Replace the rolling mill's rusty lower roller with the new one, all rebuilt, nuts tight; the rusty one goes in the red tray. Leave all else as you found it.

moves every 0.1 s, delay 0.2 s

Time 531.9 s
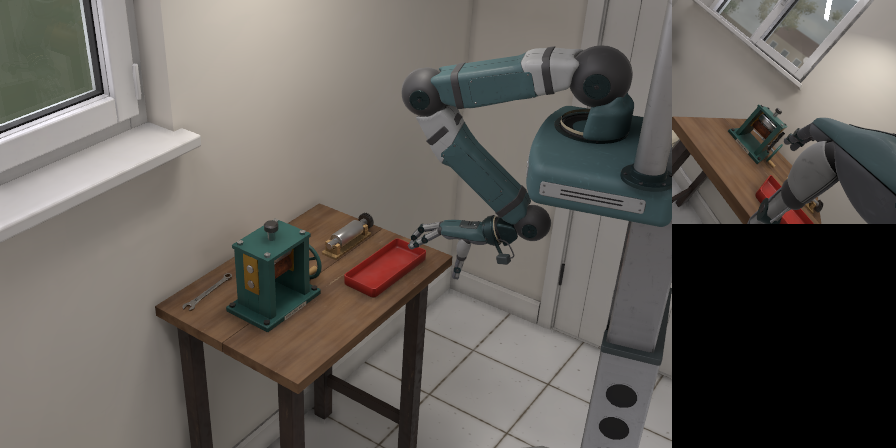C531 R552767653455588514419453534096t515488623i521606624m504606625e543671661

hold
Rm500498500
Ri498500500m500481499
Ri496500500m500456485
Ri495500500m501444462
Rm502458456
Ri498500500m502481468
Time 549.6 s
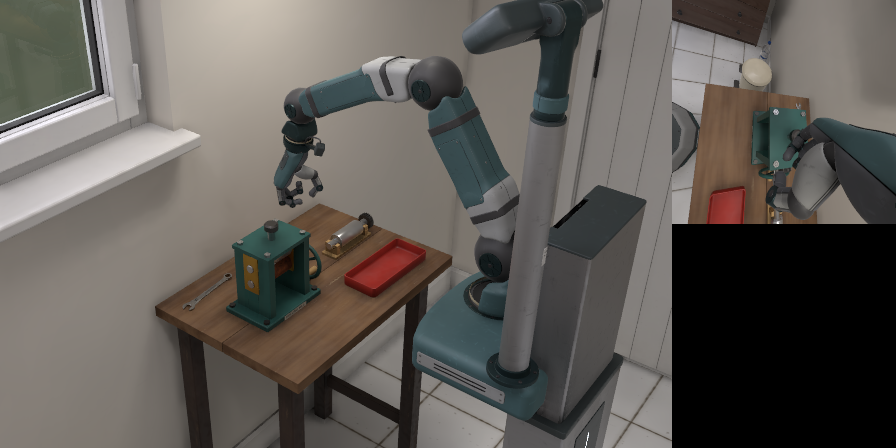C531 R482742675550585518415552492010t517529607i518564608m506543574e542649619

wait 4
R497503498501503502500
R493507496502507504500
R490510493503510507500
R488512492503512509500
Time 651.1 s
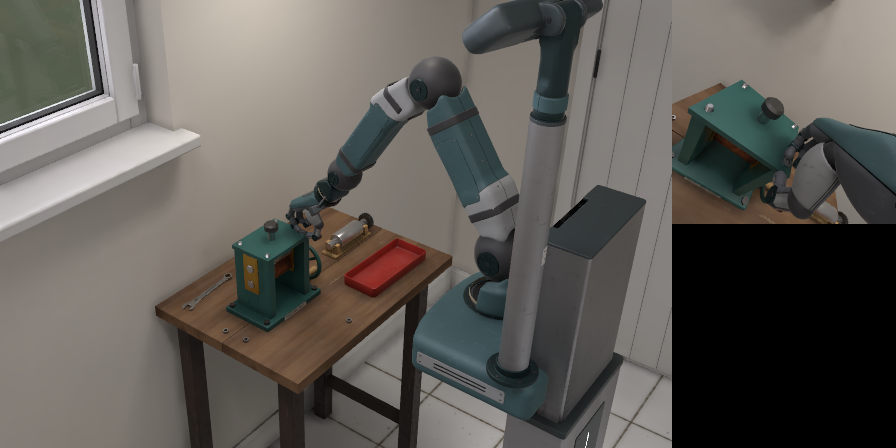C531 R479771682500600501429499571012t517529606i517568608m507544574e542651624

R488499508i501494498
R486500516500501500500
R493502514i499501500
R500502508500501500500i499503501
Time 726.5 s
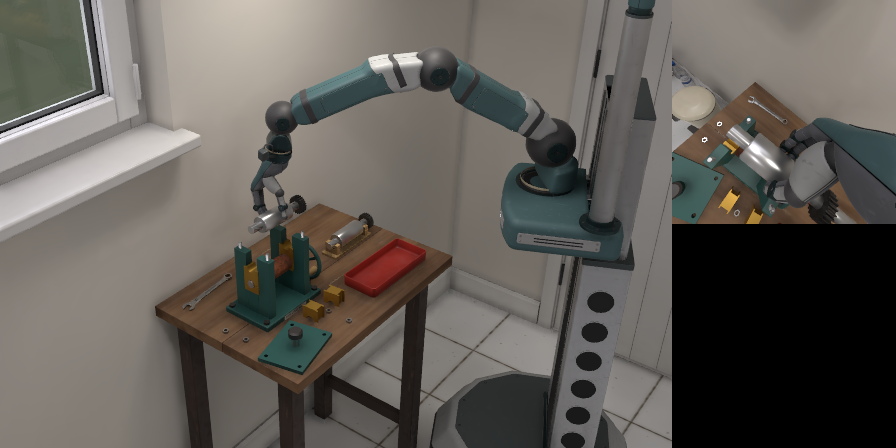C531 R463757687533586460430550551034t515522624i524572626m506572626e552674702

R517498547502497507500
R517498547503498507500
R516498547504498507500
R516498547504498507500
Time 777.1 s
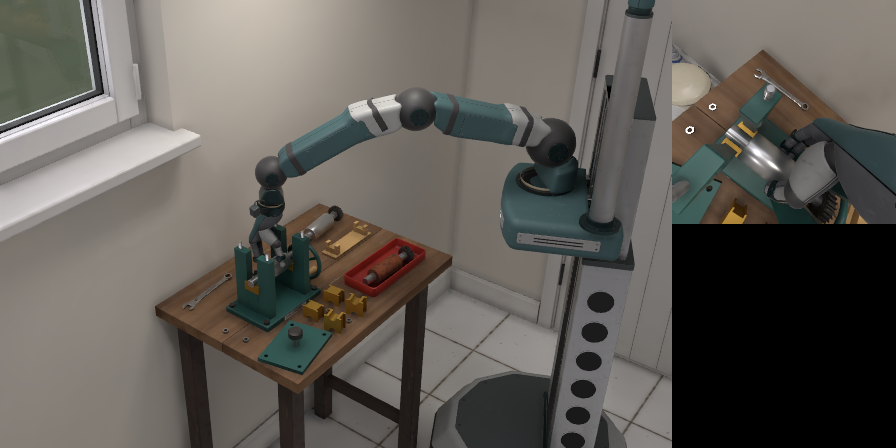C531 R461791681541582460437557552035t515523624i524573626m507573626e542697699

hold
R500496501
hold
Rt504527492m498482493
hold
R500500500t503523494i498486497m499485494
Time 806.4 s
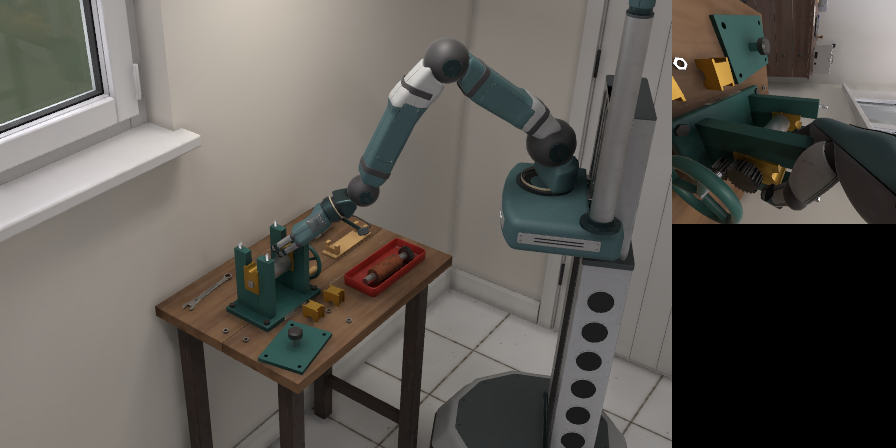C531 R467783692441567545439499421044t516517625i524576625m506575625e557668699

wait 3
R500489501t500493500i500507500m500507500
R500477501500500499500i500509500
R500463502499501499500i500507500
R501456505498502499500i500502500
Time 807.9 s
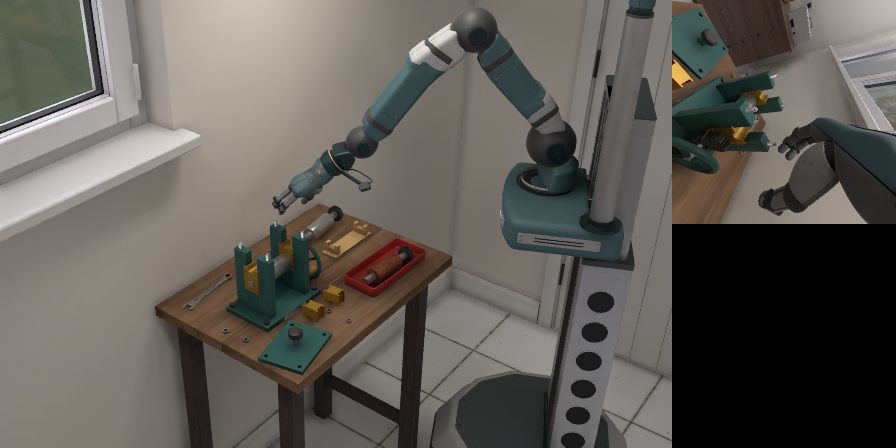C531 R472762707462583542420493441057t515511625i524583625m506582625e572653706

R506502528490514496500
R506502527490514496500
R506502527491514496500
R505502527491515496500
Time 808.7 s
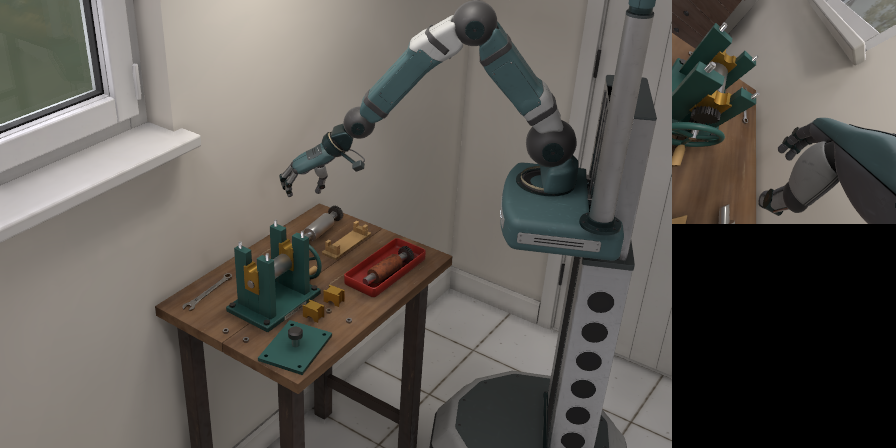C531 R478764729488596525402492483057t515511625i524583625m506582625e573652715

R506502527491515497500
R507502527491515497500
R507503527492515498500
R506502527492515498500
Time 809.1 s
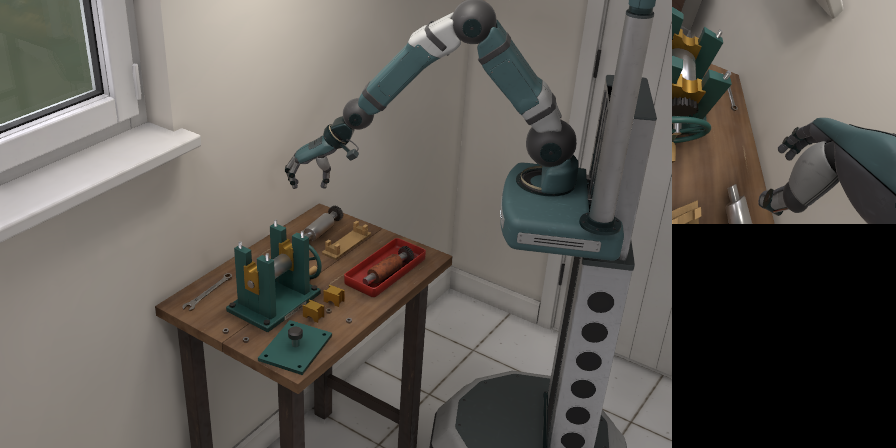C531 R481765739497599513400496506057t515511625i524583625m506583625e573653719

R507502527492516498500
R508503527492516498500
R507506527492516498500
R507511526492515498500
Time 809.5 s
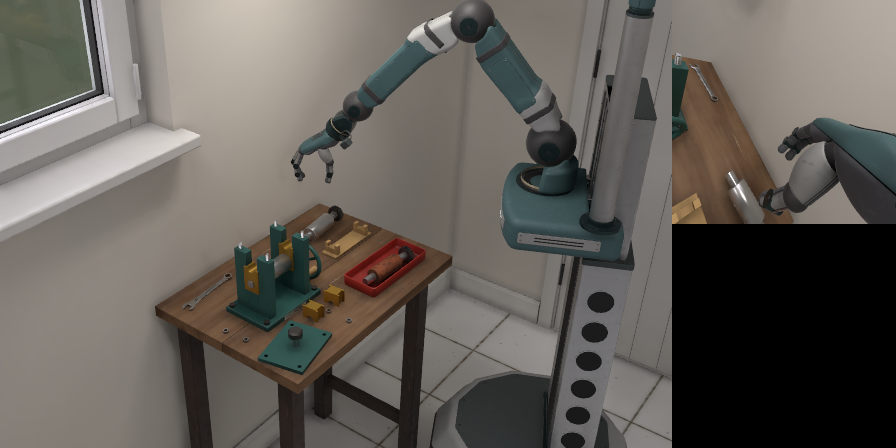C531 R484767750502600501405502530057t515511625i524583625m506583625e573654724

R506524523493513499500
R506538519495511499500
R504546512497507500500
R502547505
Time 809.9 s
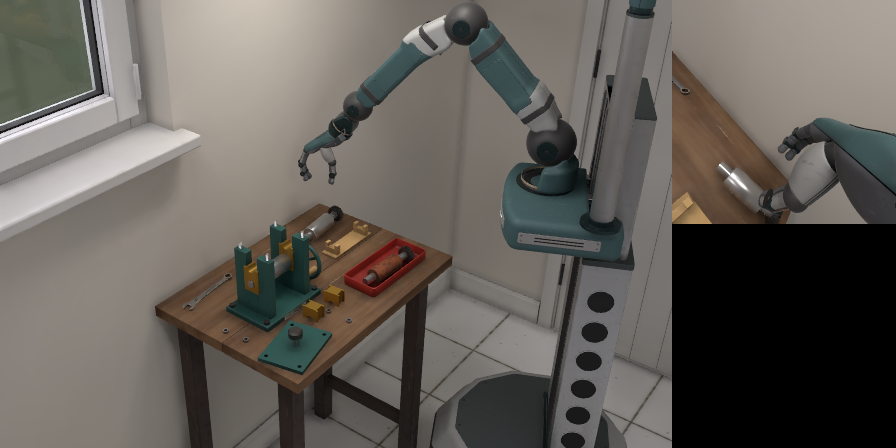C531 R486774760503599489413508549057t515511625i524583625m506583625e571657729

R501538501
R500526501
R500513501
R501504500
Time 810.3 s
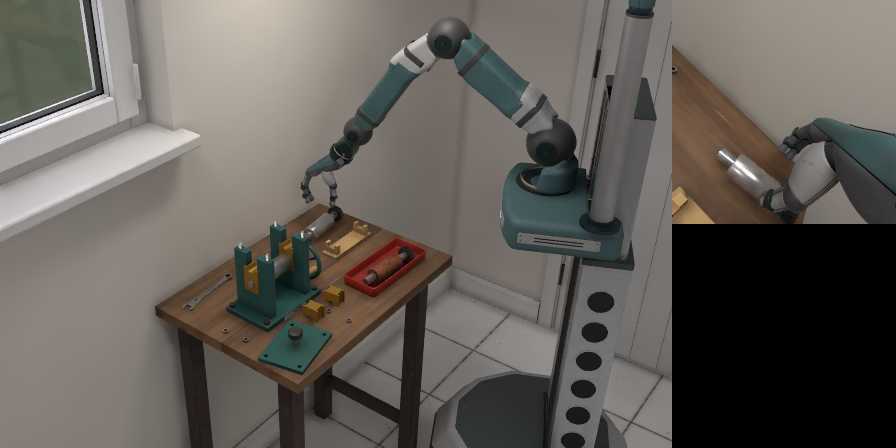C531 R487792761503599487415509552057t515511625i524583625m506583625e562668734

hold
hold
hold
R499512500
R499525500
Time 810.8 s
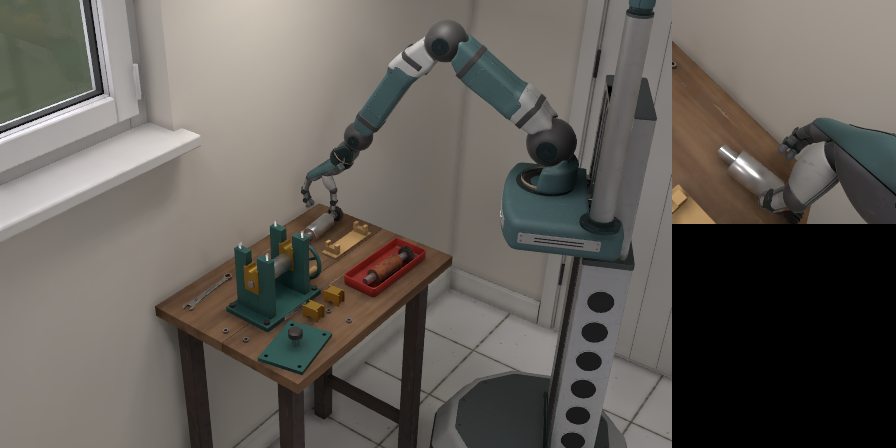C531 R487794762503599487415509552057t515511625i524583625m506583625e561670735

R500530500
R500528499
R501524498500499500500
R500518498
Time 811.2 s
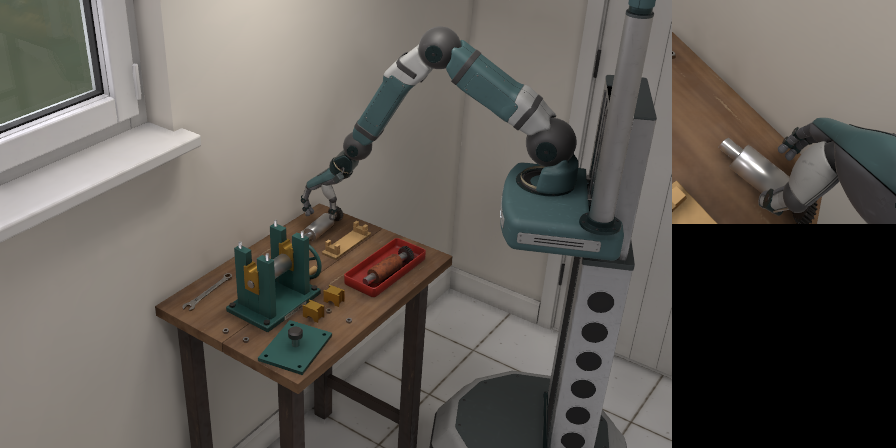C531 R487803762503599487415509552057t515511625i524583625m506583625e557675737

R500510499
hold
hold
hold
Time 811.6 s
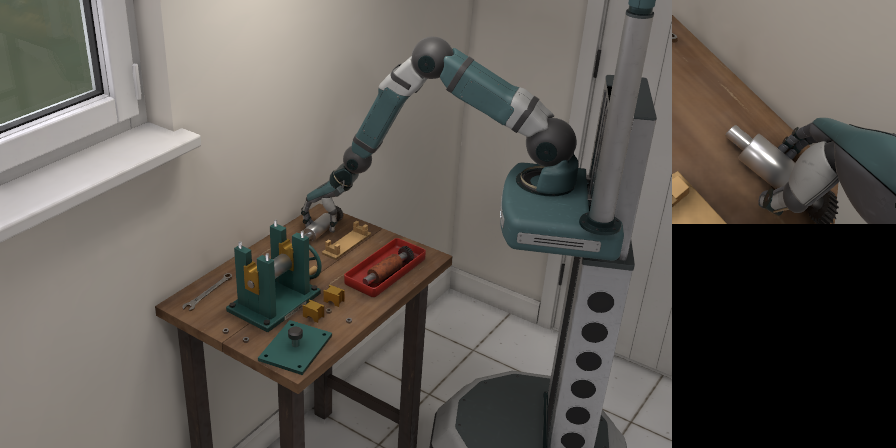C531 R487811761503599487415509552057t515511625i524583625m506583625e554681738

Rt500505500i500495500m500495500
hold
Rt500505500i500495500
Rt500504500i500495500m500496500
Rt500504500i500495500m500496500
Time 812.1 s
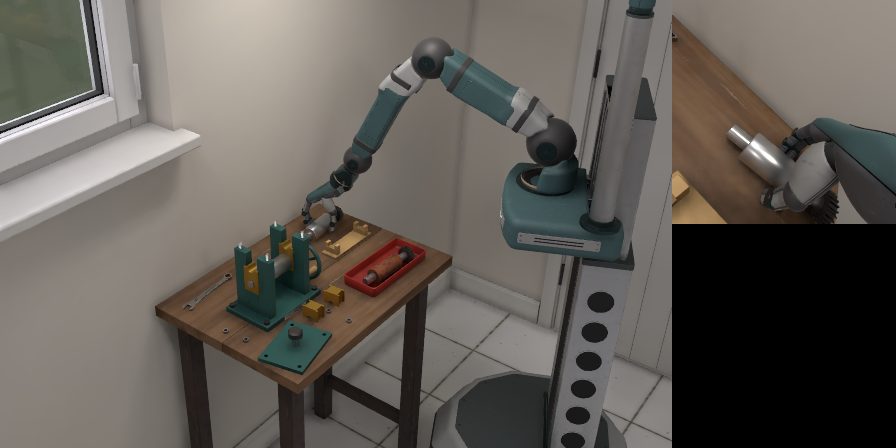C531 R487811761503599487415509552050t515514625i524579625m506579625e554681738

Rt500504500i500495500m501496500
Rt500504500i500495500m501496501
Rt500505500i500499500m500496501
Rt500502500m500498500
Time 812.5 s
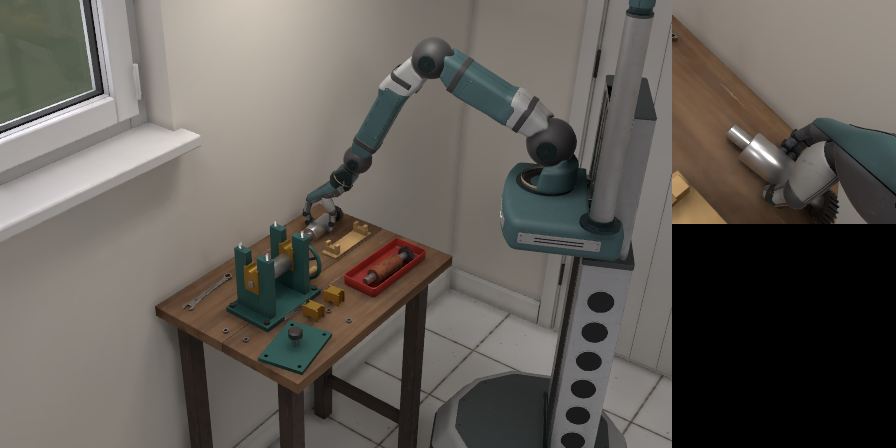C531 R487811761503599487415509552041t515518625i524574626m506575625e554681738

Rt501511498i499494499m500495498
Rt502522494i499488497m500490496
Rt503530490i498483496m499486495
Rt502529491m499486495
Rt502529491i498483496m499485495
hold
Ri499483496
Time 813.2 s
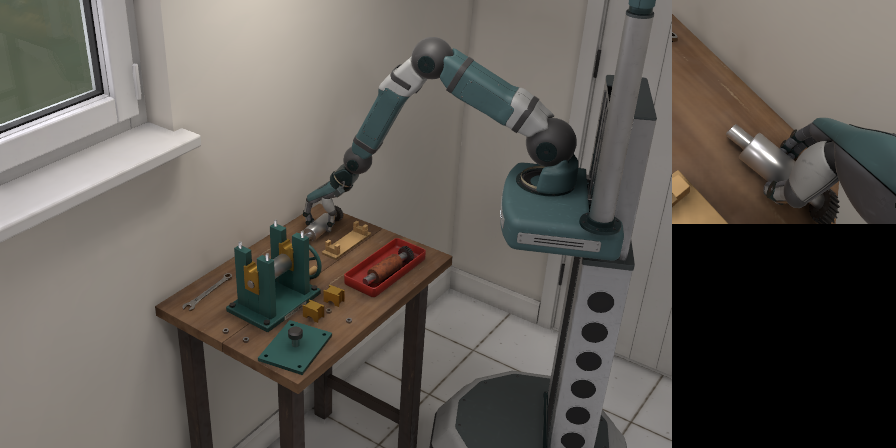C531 R487811761503599487415509552035t515522624i523572625m506572625e554681738

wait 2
R500494500
R500488500
R499478500
R499468501
R500455501
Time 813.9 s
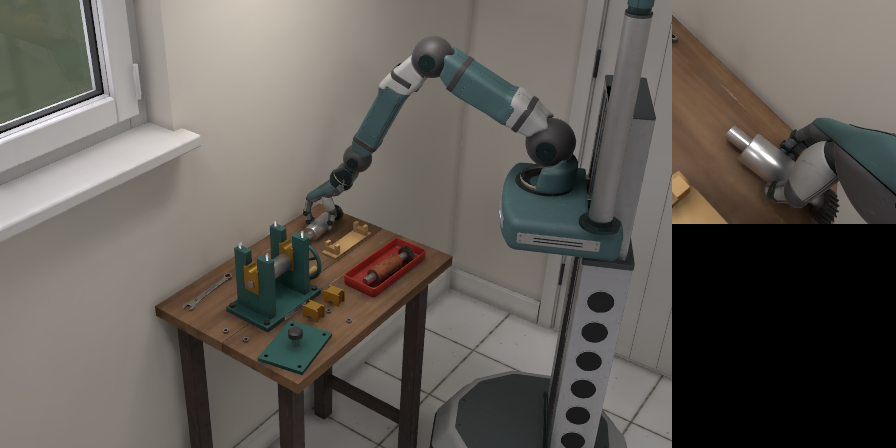C531 R487809761504599487415510552035t515522625i524572626m506572625e554680738

R500450501
R500448500
R501448499
R500447499t504530490
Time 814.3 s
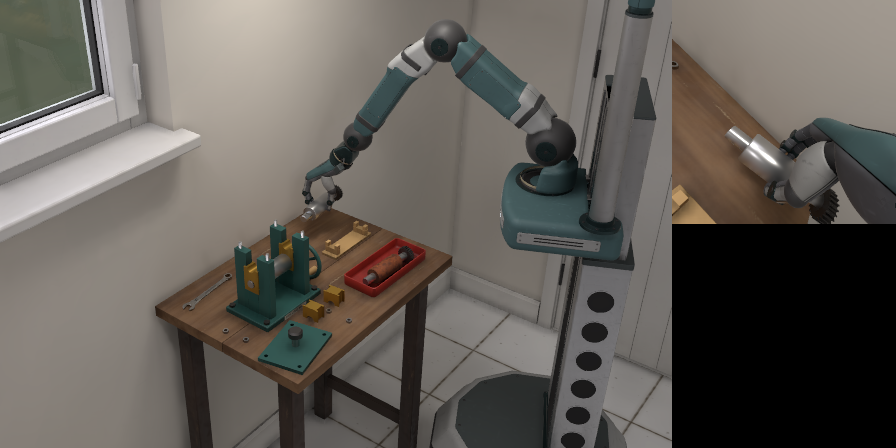C531 R487792761503599487415509552035t514522625i524572626m506572625e561670735

R499447497
R497450491498500499500
R494453484497500498500
R490461474496500498500
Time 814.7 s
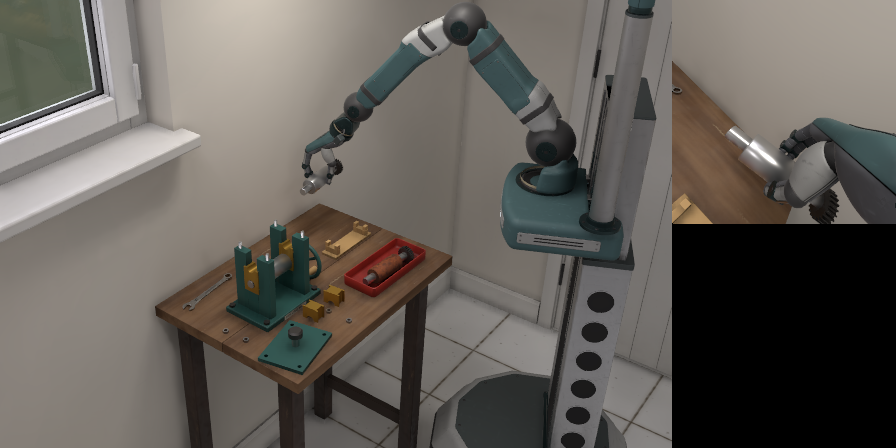C531 R487771760503599487415510552035t515522624i524572626m506572625e570658730

R488470466495500498500
R486482459494500497500
R484490455493501496500
R484496454494501495500
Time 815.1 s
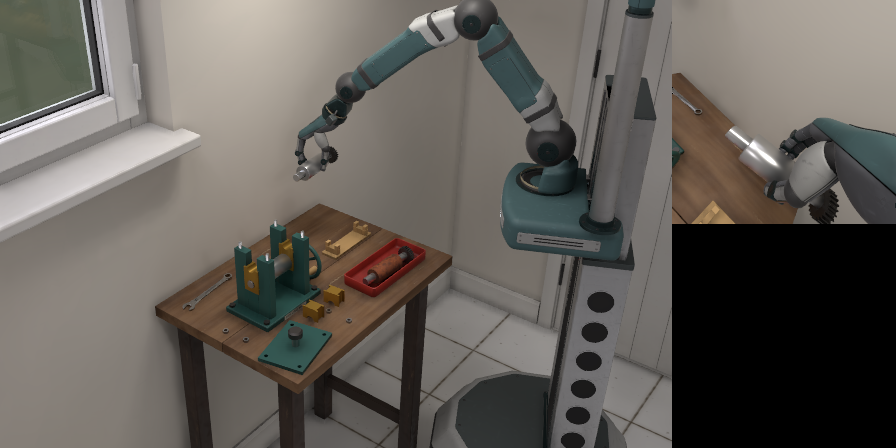C531 R482758748507598480415516551035t515522624i524572626m506572625e575653724

R484497454494501496500
R484497454495501496500
R485496454495501495500
R484496454495501495500
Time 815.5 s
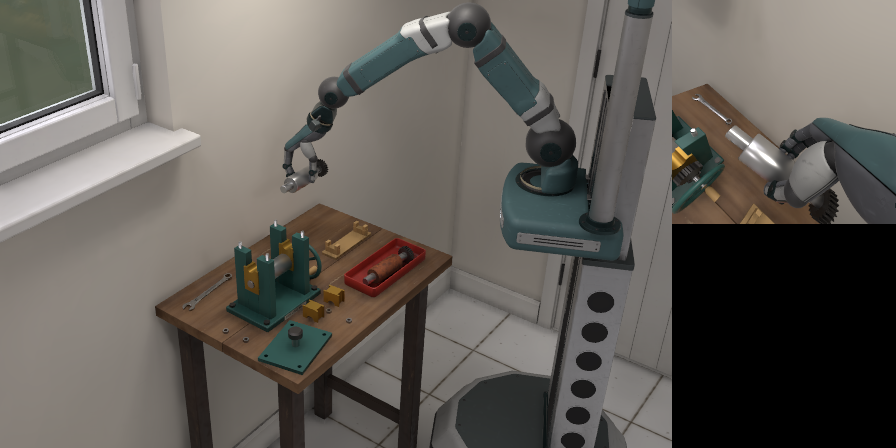C531 R476757728513595471418527550035t515523624i524572626m507572626e571655719

R484496454496502495500
R485496454496502495500
R485496455497502495500
R485496455497502495500
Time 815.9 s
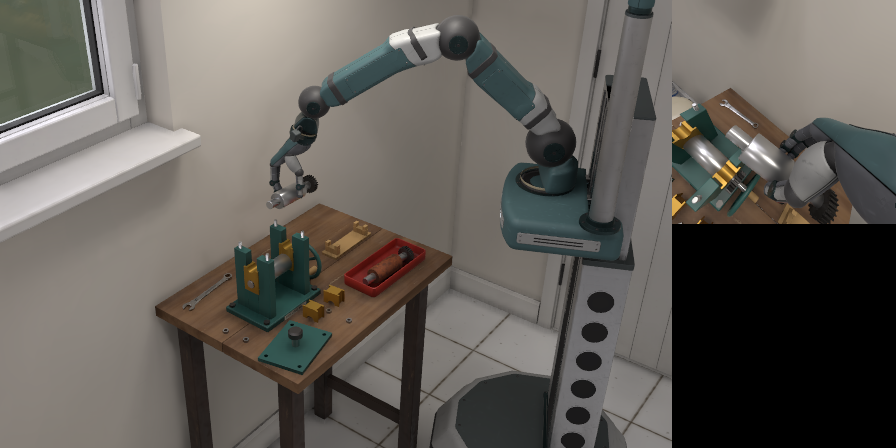C531 R469757708520591465421537550035t515523624i524572626m507573626e564660712

R485498455497502495500
R486504459498502496500
R489510466498502496500
R494514480
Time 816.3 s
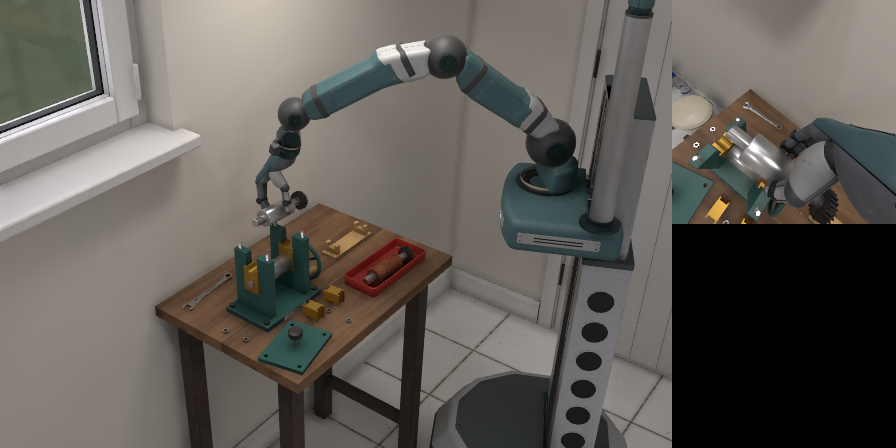C531 R463758688527588460426545550035t515523624i524572626m507573626e557668704

R498515493
R500508501
Rt504528491i498482495m499483494
hold
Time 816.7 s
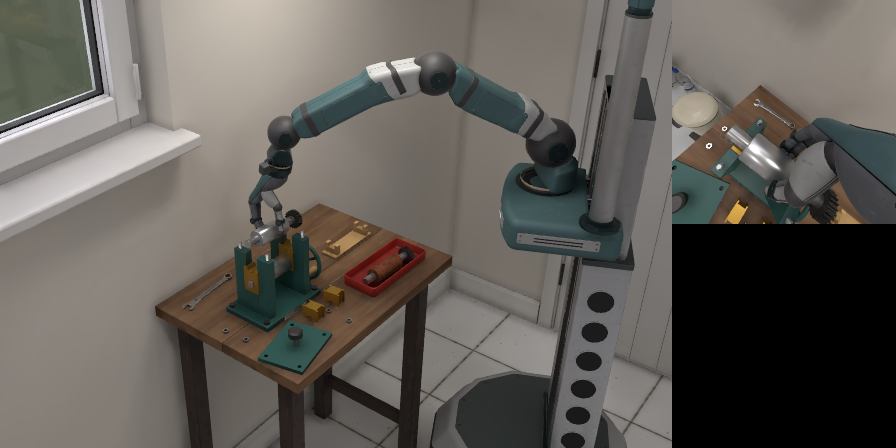C531 R461766680529587459428548551035t515523624i524573626m507573626e552675700

hold
hold
hold
hold
R501495502
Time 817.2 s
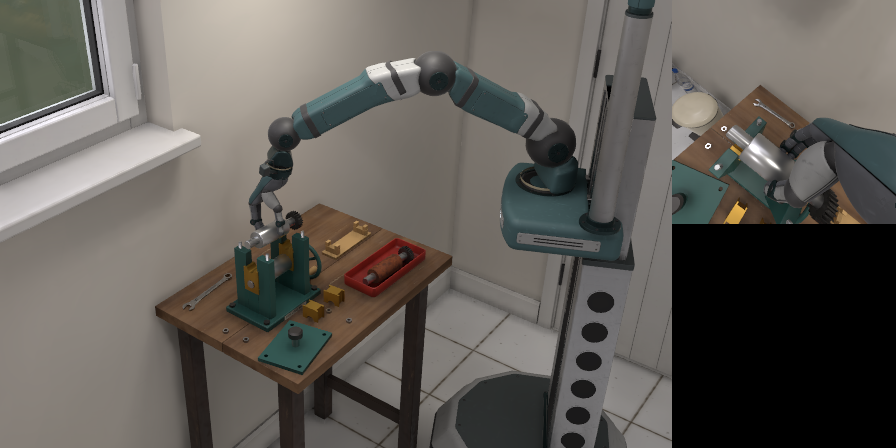C531 R460766681528587459428548551035t515523624i524573626m506573626e551676700

hold
R501495501
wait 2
R502503501500500499500
R502511500500500498500
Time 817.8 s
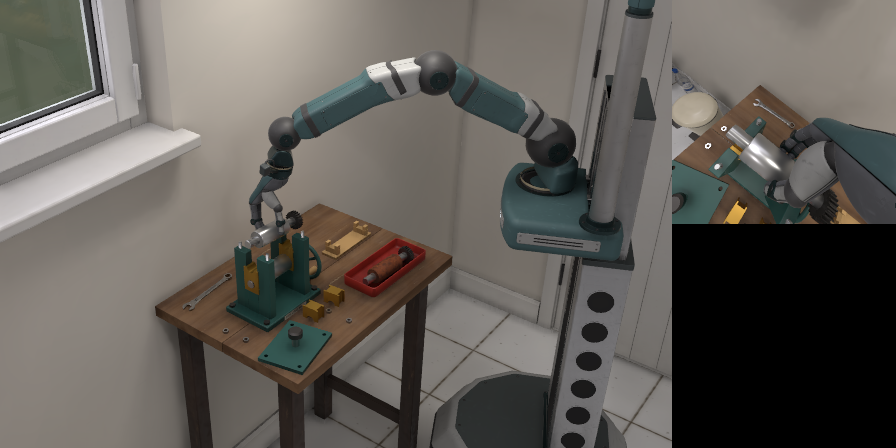C531 R461766681528587459428548551035t515523624i524573626m506573626e552675700

R501515500
R500513500
R501510501
R501506501
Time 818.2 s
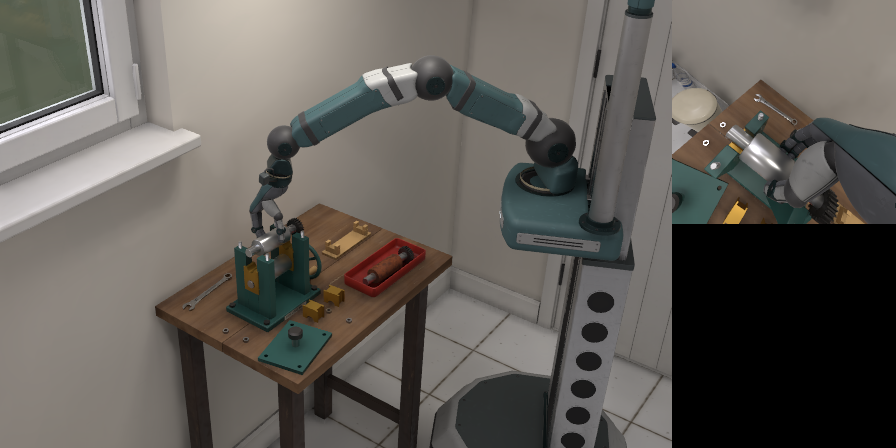C531 R461772680530586459429549551035t515523624i524573626m506573626e550678700

R501502502
R502500503
R502498504500501500500
R502498503
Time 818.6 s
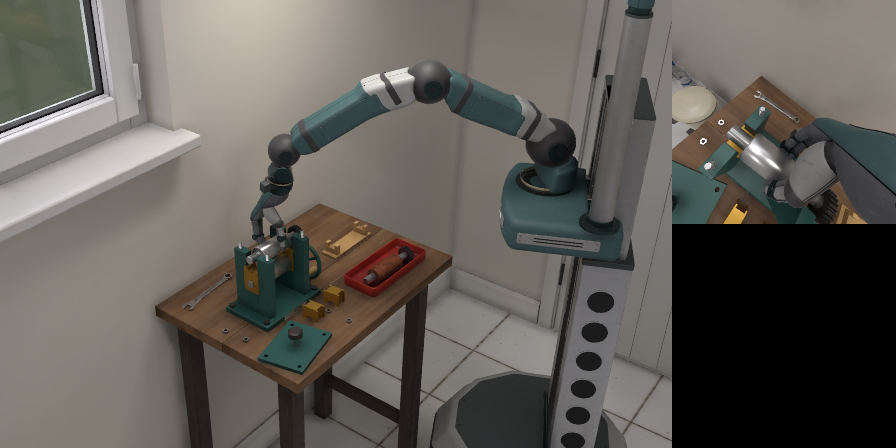C531 R461776681530586459429549551035t515523624i524573626m506573626e549680699

R502500502
R502501502
R501503502
R501504501
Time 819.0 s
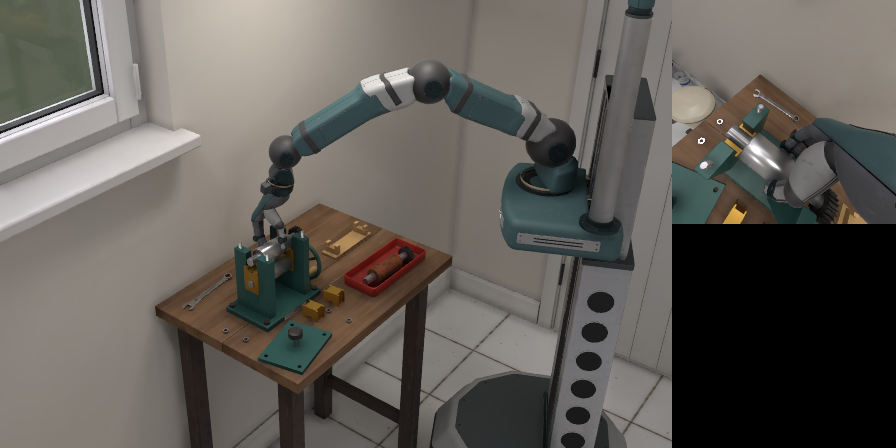C531 R462778681530586459429549551035t516523624i524573626m506573626e549680700

R500504501
R500503500
R501500501
R501498501
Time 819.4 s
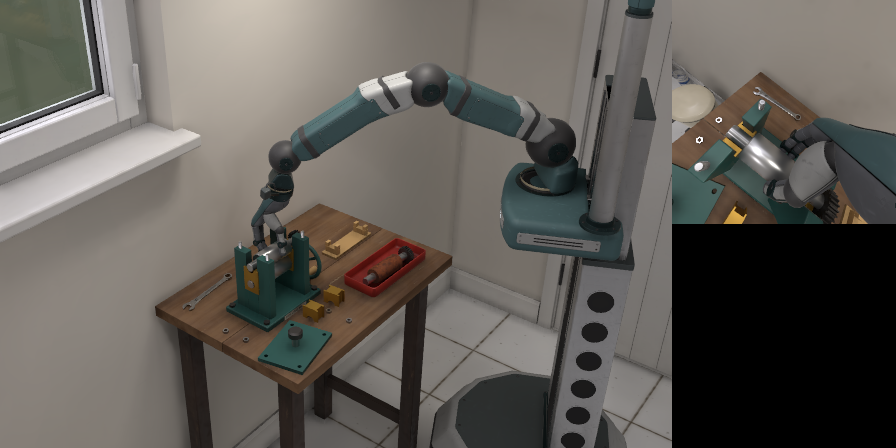C531 R461781681530586459430549551035t516523624i524573626m506572626e548682700

hold
hold
hold
R500496501
hold
hold
hold
Rt501528491m500484493
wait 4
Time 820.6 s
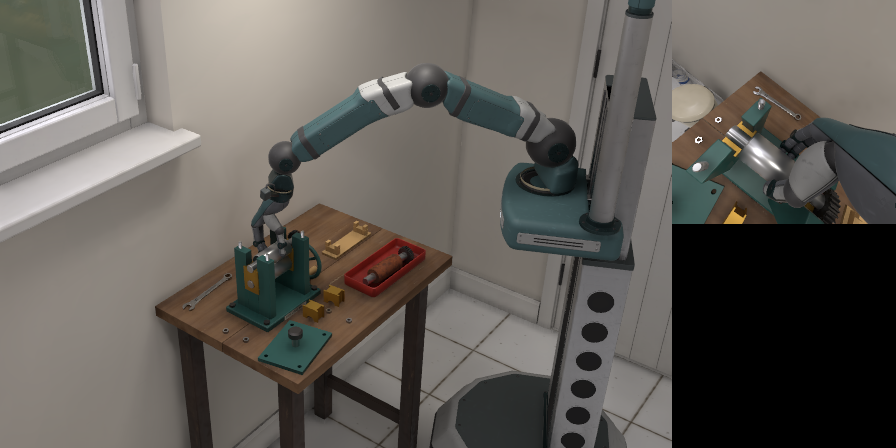C531 R461781681530586459430549551035t516523624i524573626m507572625e547683700

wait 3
R501499500t500523494i498485497m499487496
Rt500509498i499494499m500495498
Rt500499500i500501500m500501500
Rt500497500i500503500m500503500
Rt500496500i500505500m500505500
Rt500488500i500511500m500511500
Rt499490500i500509499
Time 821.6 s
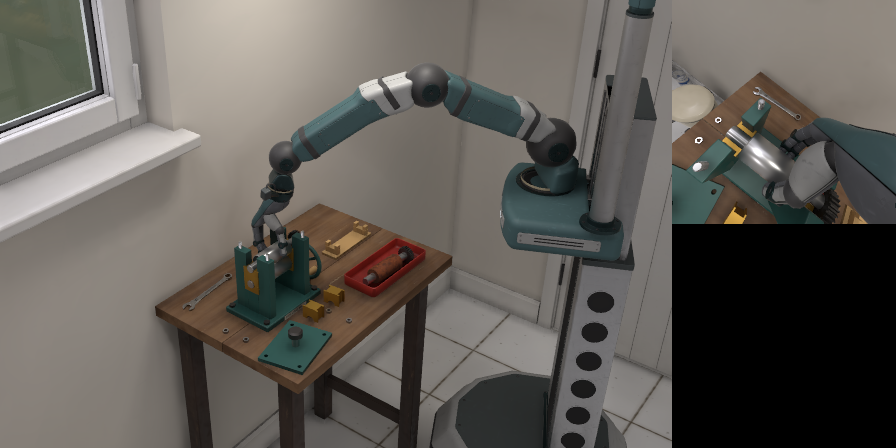C531 R461781681530586459429549551040t516520625i524575626m507575625e547682700

Rt499494500i500504499m499504500
hold
Ri500498500
hold
hold
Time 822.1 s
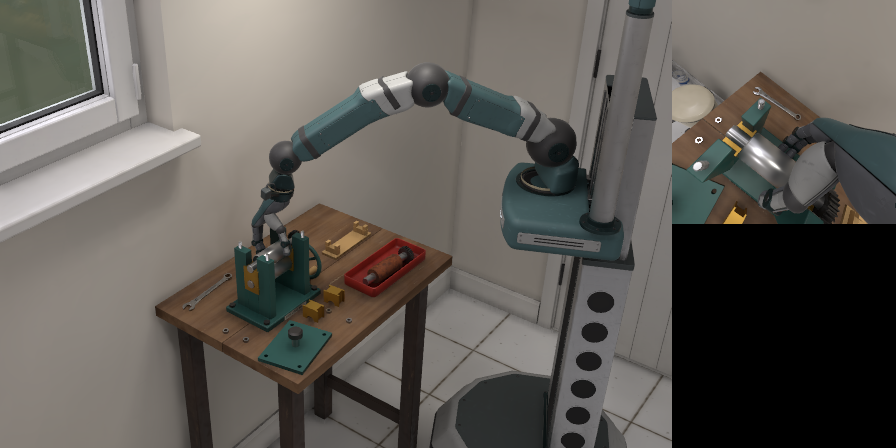C531 R462781681530586459429549551058t515511625i524583625m506583625e547682700

hold
hold
R499501500
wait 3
R498491504
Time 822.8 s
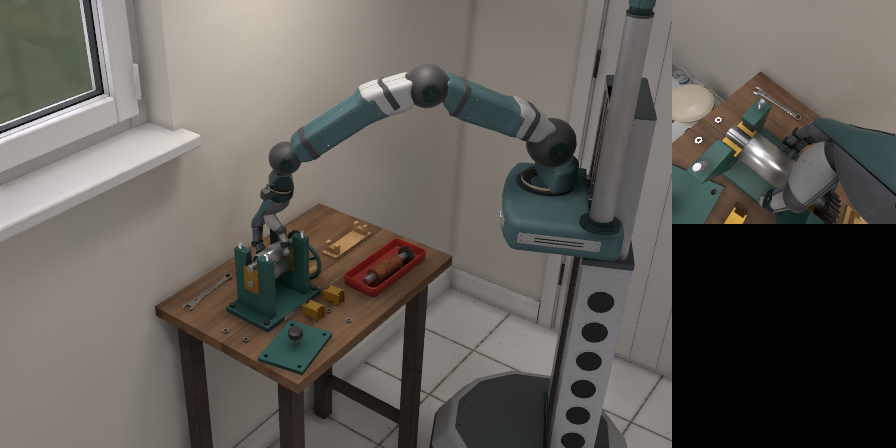C531 R461781681530586459429549551057t515511625i524582625m506583625e547683699

R495481507500501500500
R496470506
R498463503
R499466501
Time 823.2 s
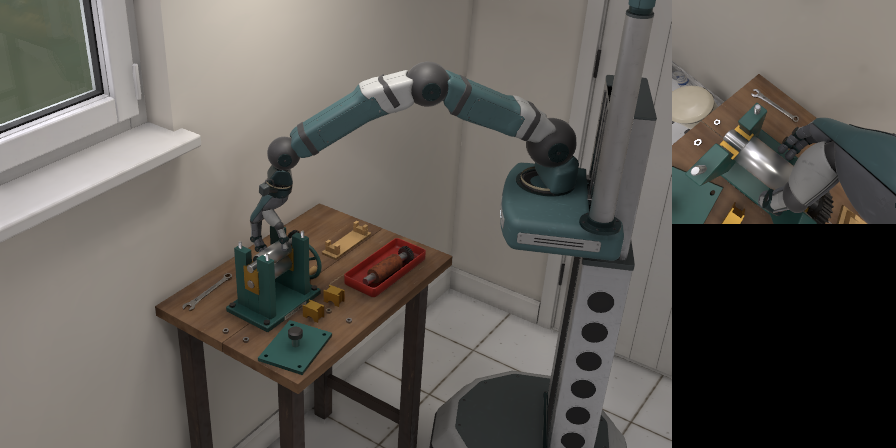C531 R460777682530586459430549552057t515511625i524582625m506583625e548682700

R499475501
R500488500
R500496500
hold
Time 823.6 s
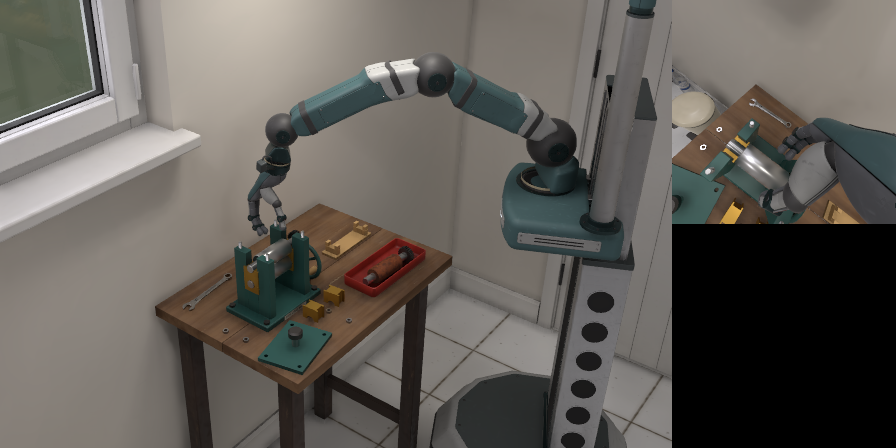C531 R460764683529586459430549552057t515511625i524582625m506583625e551677701

hold
hold
Rt500498500i499504501m500495498
Rt500491500i497511501m499482489
Rt500483500i495518500m499468472
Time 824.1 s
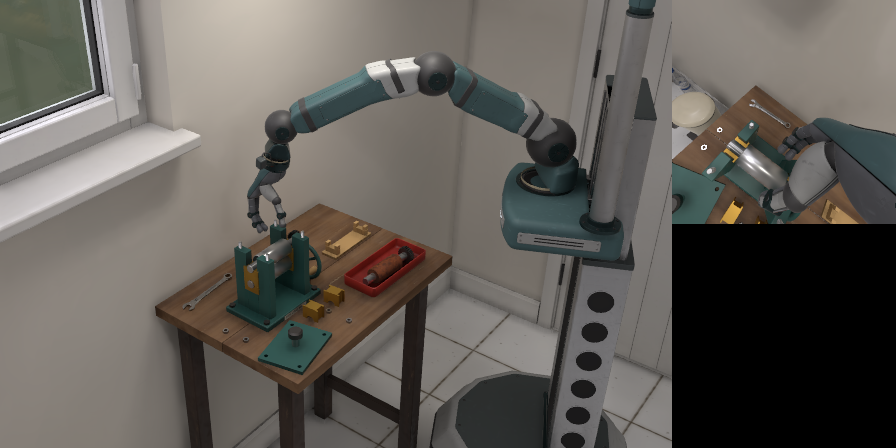C531 R460763683530586459430549552057t515511625i524582625m506583625e551676701

Rt500482499i494517498m500468460
Rt500485498i494512497m502480462
hold
Rm500499491
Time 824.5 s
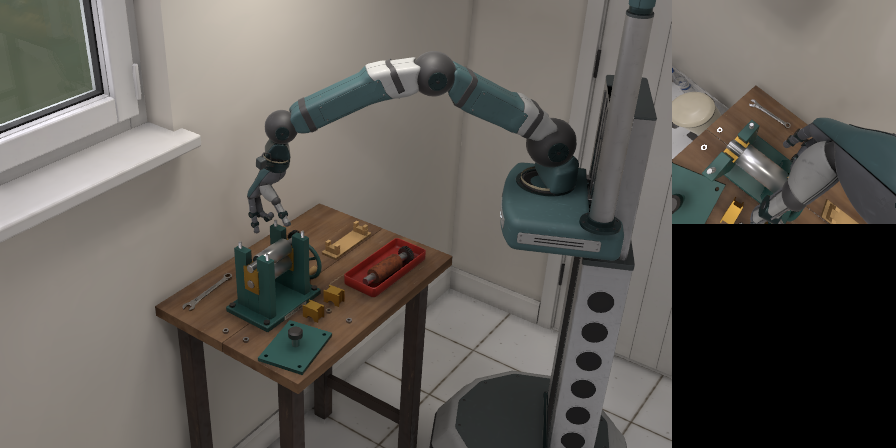C531 R460763683530586459430549552066t515493624i518602625m506547591e551676701

Rm500500497
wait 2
Rt500501501i500498501
R502500498500497502500t500512502i500482502
R504500496501492504500
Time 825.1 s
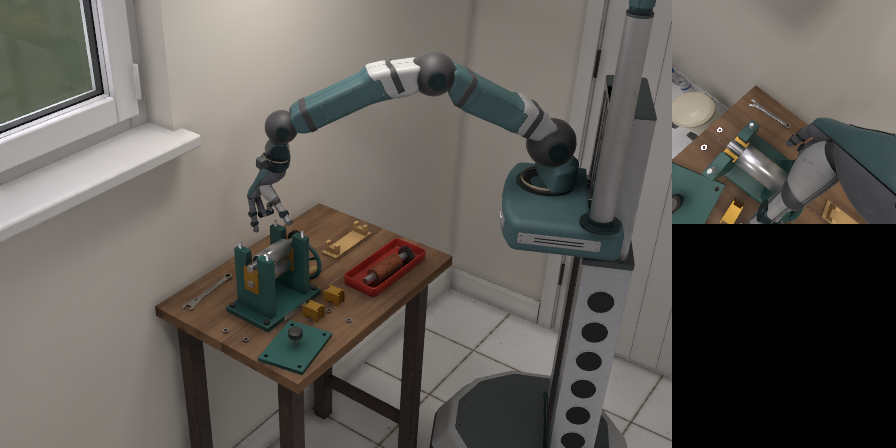C531 R460763683529586459430549552072t515488623i515605624m506544575e551676701

R507500495502487505500t500513501
R508500494503485505500t500508500i500491499
R508500493503484506500i500489500
R508500492504483507500t500503498i500489500
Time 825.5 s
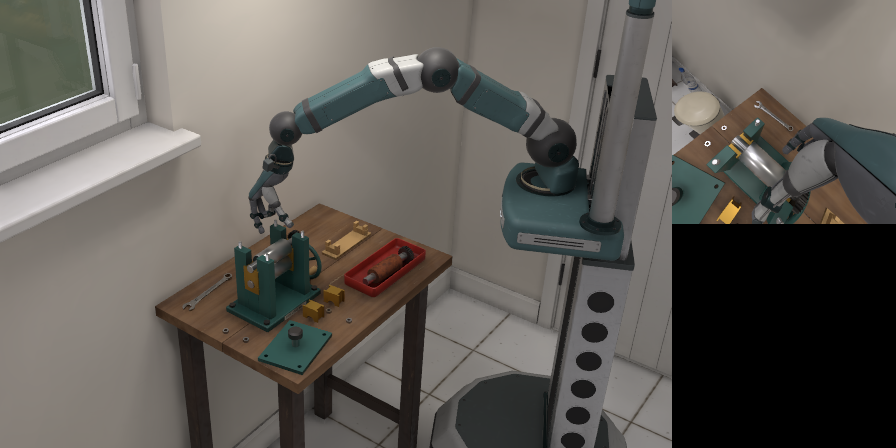C531 R461763682529588463422544544052t515499626i515588626m506544575e553673700

R509500492504483507500t500508499i500495500
R509500492504483507500t500511500i500497500
R509500493505483507500t500512500
R509500493505483507500t500502500i500494499m500500499
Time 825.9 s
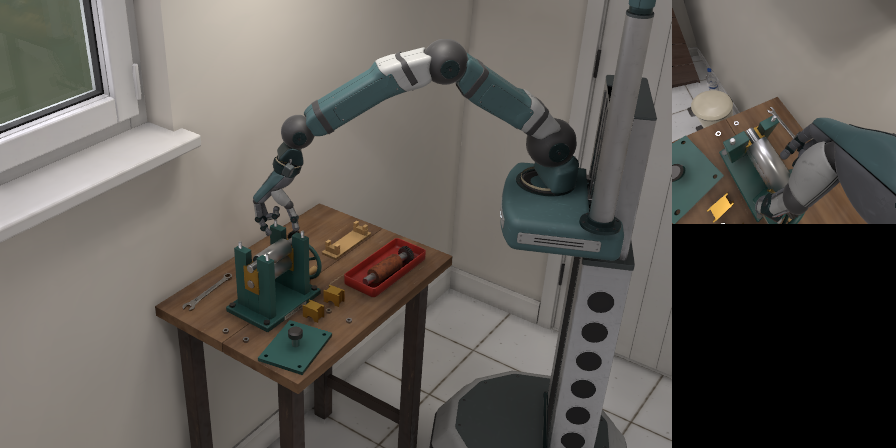C531 R465763679528593476410534525039t515506624i515577625m506544575e557668699

R509500492505484507500t500510499i501486498m500500497
R509501492505484507500t500502500i500498500m500500499
R509500492506484507500t501512499i501493499m500500499
R509500492506484507500t500499500i499508501m500500502
